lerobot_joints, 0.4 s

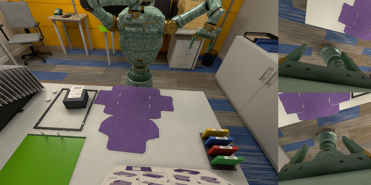R joints 139 19 -91 101 -93 116 -136, 410 -36 1107, 0 0 -100, 0 -100 0, 110. L joints 25 123 -4 115 156 -88 44, 407 399 1057, 14 -17 -98, 1 -99 17, 110. Torso joints 221. Base. Camera 1256 37 1409, -73 -2 -68, -6 100 4
{"right_j1.pos": 139.4, "right_j2.pos": 19.2, "right_j3.pos": -90.8, "right_j4.pos": 100.6, "right_j5.pos": -92.9, "right_j6.pos": 115.7, "right_j7.pos": -136.0, "right_grip.pos": 100, "left_j1.pos": 25.2, "left_j2.pos": 123.4, "left_j3.pos": -3.9, "left_j4.pos": 114.9, "left_j5.pos": 156.4, "left_j6.pos": -88.1, "left_j7.pos": 44.3, "left_grip.pos": 100, "t1.pos": 221.2, "forward.pos": 0.0, "left.pos": 0.0, "turn_left.pos": 0.0}

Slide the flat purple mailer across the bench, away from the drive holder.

{"right_j1.pos": 139.5, "right_j2.pos": 19.1, "right_j3.pos": -90.8, "right_j4.pos": 100.6, "right_j5.pos": -92.9, "right_j6.pos": 115.8, "right_j7.pos": -136.1, "right_grip.pos": 100, "left_j1.pos": 39.8, "left_j2.pos": 103.8, "left_j3.pos": -19.2, "left_j4.pos": 108.9, "left_j5.pos": 149.1, "left_j6.pos": -93.2, "left_j7.pos": 36.3, "left_grip.pos": 100, "t1.pos": 220.7, "forward.pos": 0.0, "left.pos": 0.0, "turn_left.pos": 0.0}
